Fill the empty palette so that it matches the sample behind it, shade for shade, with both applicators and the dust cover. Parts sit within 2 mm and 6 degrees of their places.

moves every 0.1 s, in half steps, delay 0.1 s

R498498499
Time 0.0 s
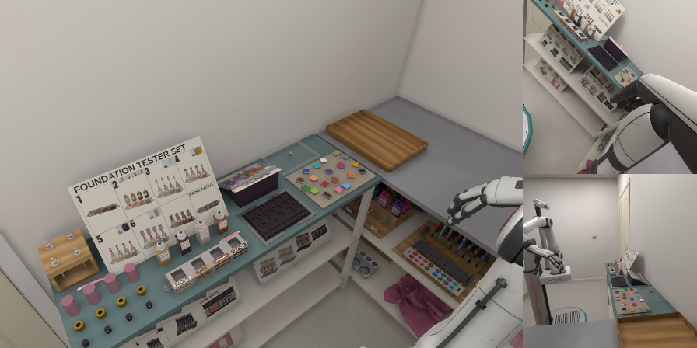C541 R645672395499600500420500561137t521485675i530648677m506649678r482650673l460647646e595585319

Ri499500500m500497500
Ri497500500m500473498r500485502l500497502
Ri494500500m501437479r501441491l502469509
Ri493500499m502423446r502416458l509424494
Rm503443439r503428424l511413455
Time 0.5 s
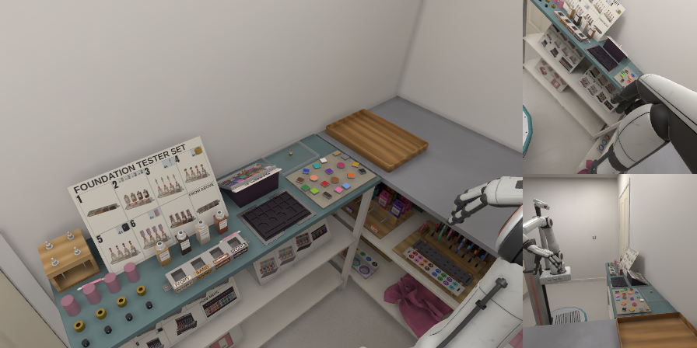C541 R645672395499600500420500561128t521485675i527648677m506618674r482628674l460639650e595585319

Rm502476456r501466433l506444432
Rr501493464l502483451
Rm500498491r501500491l501501480
Ri499501500m500500493r501501497l501501494
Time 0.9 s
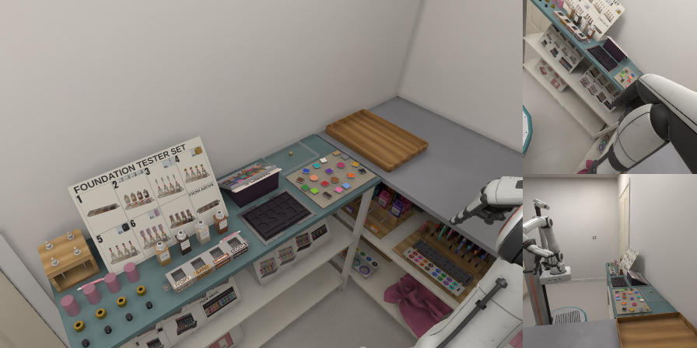C541 R646672395499600500420500561097t521484675i522643678m509562612r485556596l469554591e595585319

R488490510t500506501i499496500l501501495
R475474528t500511501i500490500l500501496
R457456546t500513501i500488500
R444446560t500513500i500489500
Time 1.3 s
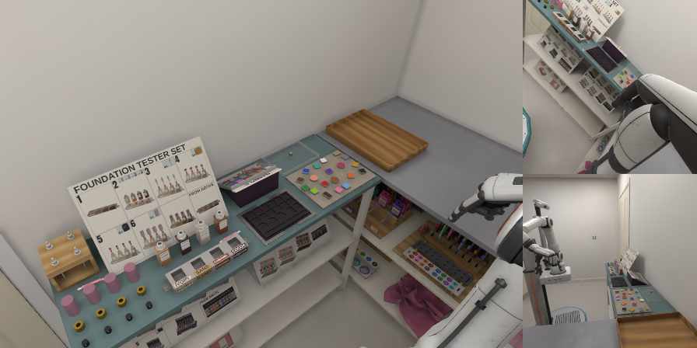C541 R643669398499600500420499561089t522490676i521638678m509562606r486557594l470555585e594585320

R434444566t500513500i500488500
R427446567t500513500i500488500
R425450563t500513500i500489500
R421454561t500512500i500488495
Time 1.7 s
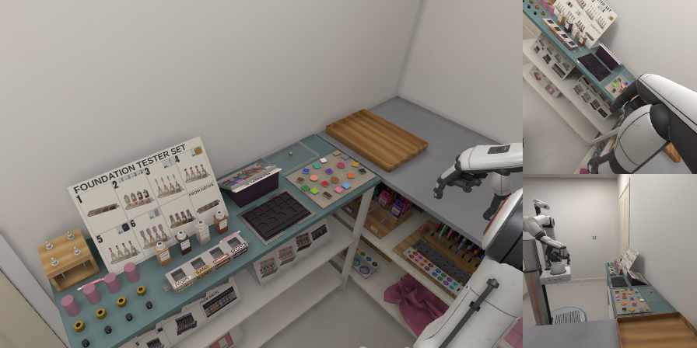C541 R630658411500600499420500560064t522507676i521622678m509562606r486557594l469555585e590584321

R416458559t500510499i500488489
R410462556t500509494i501488482
R408466551t500510486i502489483
R404470551t500509484i502490490
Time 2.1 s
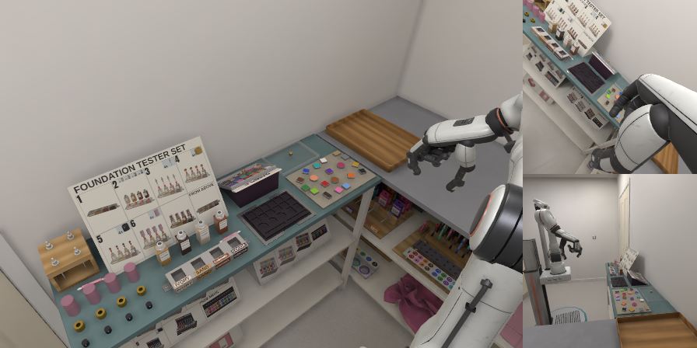C541 R612649424500600498420501560042t522521675i522605667m509562606r486557594l469555585e586584323

R402474546t500503491i502490496
R399478542504500500500t501505490i501494499
R398482535t502510494i501495500
R396484531t502511495i500496500
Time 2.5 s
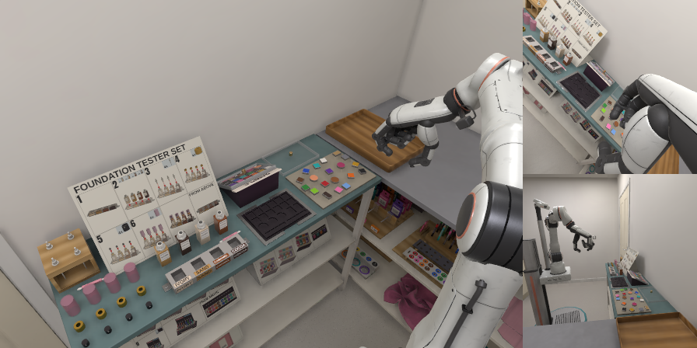C541 R588643436501600499420501560025t522531658i524593656m509562605r486557594l469555585e581584324

R393486528t501509499i500497500
R392488525t501505500
R393490519t500502500
R390492515t500501500
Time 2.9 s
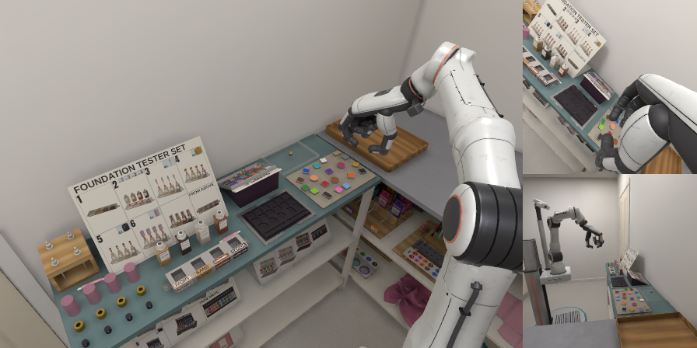C541 R565640442501600499420502560013t524542655i525591657m509562605r486557594l469555585e577584325

R390494511t500499499i500497499
R391496505t501504498i501493498m500500497r500500497l501501497
R393498501t500501499i500498499m500501500r500499500l501500500
R393498496t500501500i500501500m500500501r500500501
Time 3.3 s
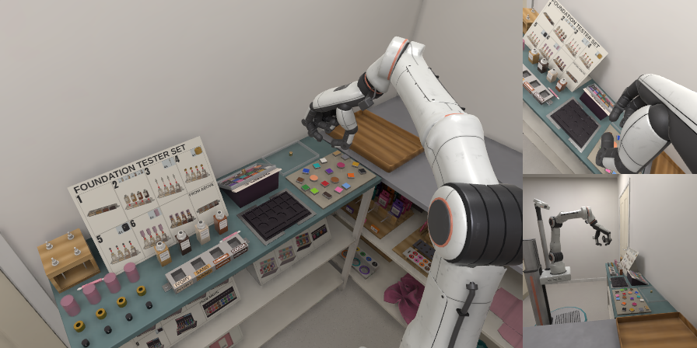C541 R541639443501600499420502560010t524543654i525587656m509562603r486557592l470556583e573584326

R393498492t500499501
R392498489i500502501
R406500487
R433500487
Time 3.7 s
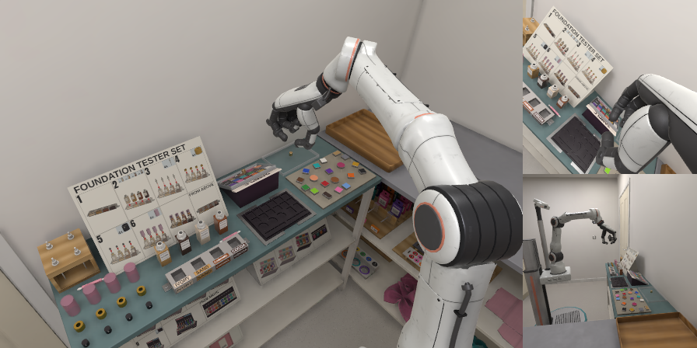C541 R517639442501600499420502560011t524543655i525590656m509562605r486557594l470555585e569584326

R460500491
hold
R501500498
hold
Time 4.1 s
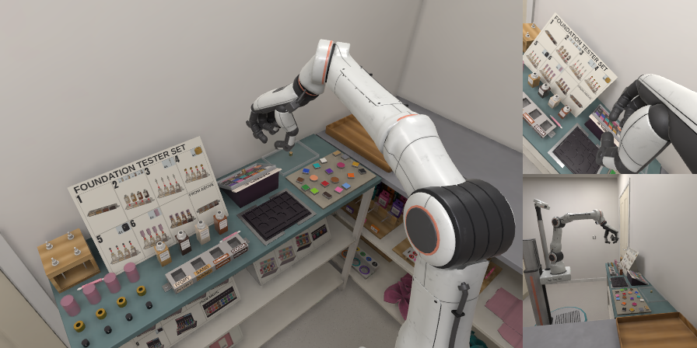C541 R510639441501600500420501560012t524543655i525590657m509562605r486557594l470555585e568584326

R501498498
hold
hold
R502498496
hold
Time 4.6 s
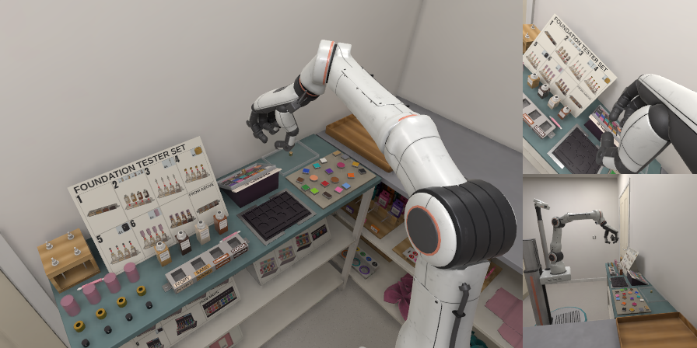C541 R510639440500600500420500560012t524543655i525590657m509562605r486557594l470555585e568584326

hold
hold
B500499499
B502493496
B506482490
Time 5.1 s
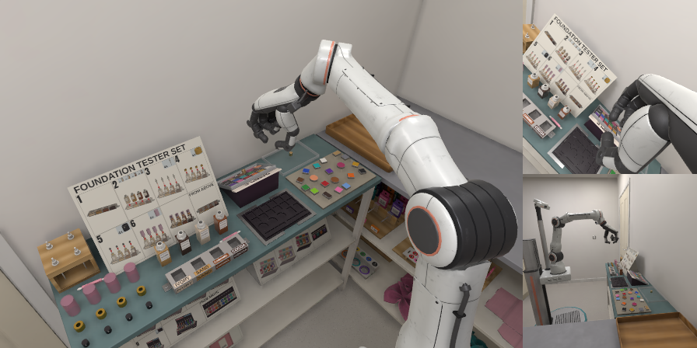C541 R511639441501600500421500561012t524543655i525590657m509562605r486557594l470555585e568584327

B510469483
B513458476
B515449471
B517443468
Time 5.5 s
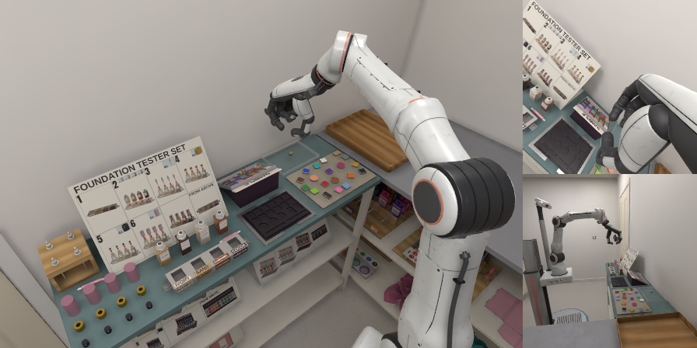C541 R524639459501600500424500565012t524543655i525590657m509562605r486557594l470555585e574584338

B518440466
B518440466
B517442467
B516447469
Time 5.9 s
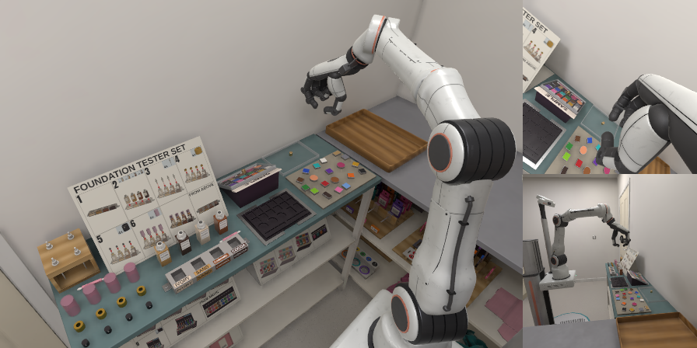C541 R555639494500600500432501573012t524543655i525590657m509562605r486557594l470555585e592584371

B514455473
R498496495 B511463479
B508474486
B504487492
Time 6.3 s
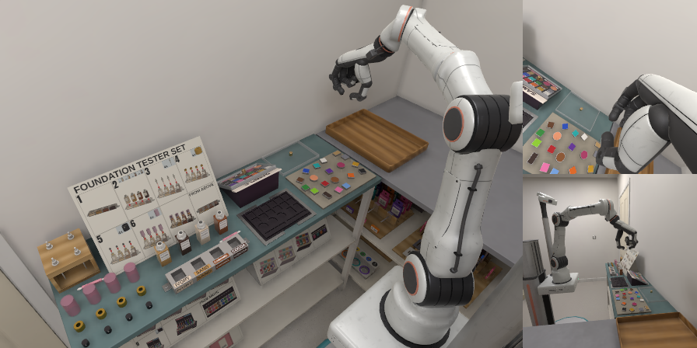C541 R573639510500600499437501577012t524543655i525590657m509562605r486557594l470555585e601584384

hold
hold
hold
hold
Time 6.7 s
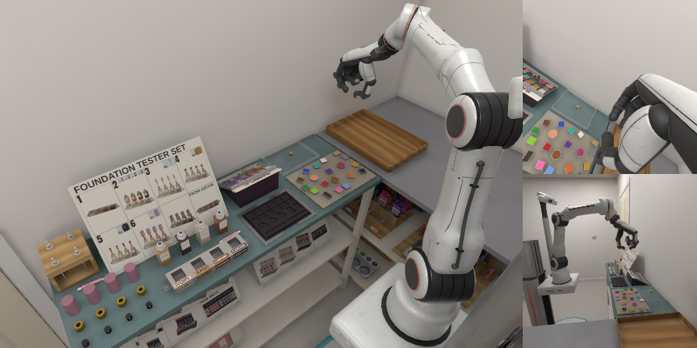C541 R576639512500600500437500578012t524543655i525590657m509562605r486557594l470555585e604584387

R501500498
R499504497e500506500
R499512497e500516500
R501524498e500528500
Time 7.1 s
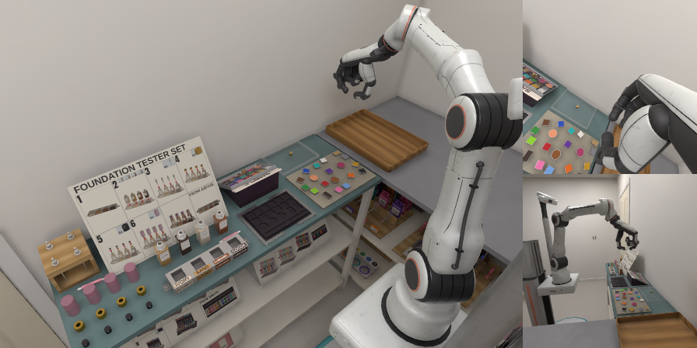C541 R576640512500600500437500578012t524543655i525590657m509562605r486557594l470555585e604584387

R501534498e500536500
R501544498e500540500
R499550497e501540498
R499546497e501540498
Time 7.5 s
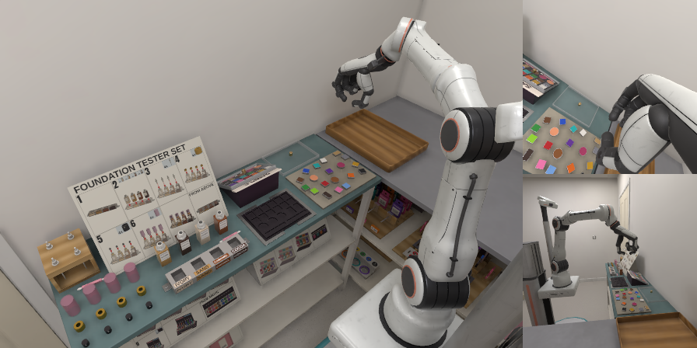C541 R576649512500600500437501578012t524543655i525590657m509562605r486557594l470555585e604591387

R501538498e500540500
R501536498e500542500
R501538498e500542500
R501542498e500542500
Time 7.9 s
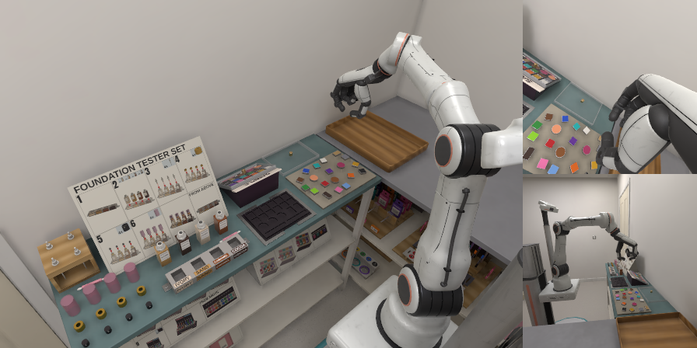C541 R575658512500600500437500578012t524543655i525590657m509562605r486557594l470555585e604600387

R501540498e500540500
R501538498e500540500
R501538498e500540500
R501538498e500542500
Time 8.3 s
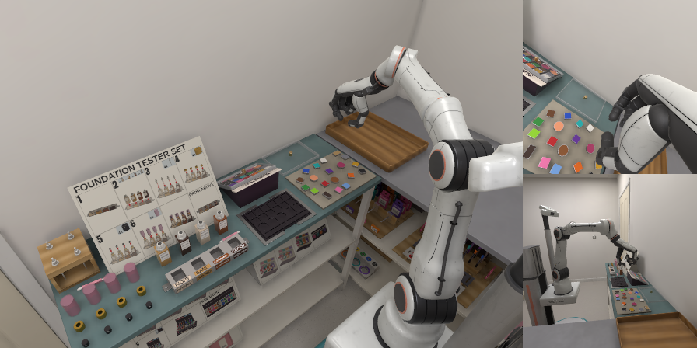C541 R576667512500600500437500578012t524543655i525590657m509562605r486557594l470555585e604609387

R501540498e500542500
R501540498e500542500
R499540497e500542500
R499540497e500542500
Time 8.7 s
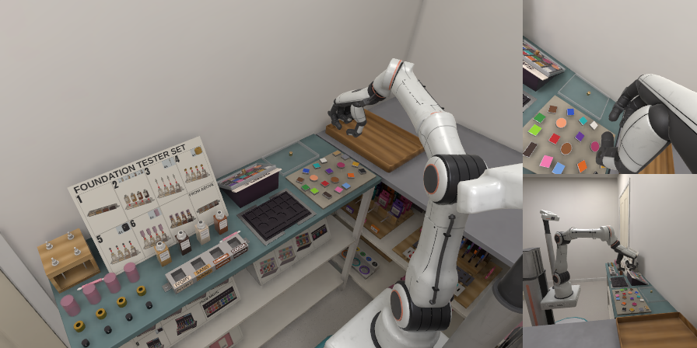C541 R576678512500600500437500578012t524543655i525590657m509562605r486557594l470555585e604621386

R501540498e500542500
R501540498e500542500
R501540498e500542500
R501538498e500542500
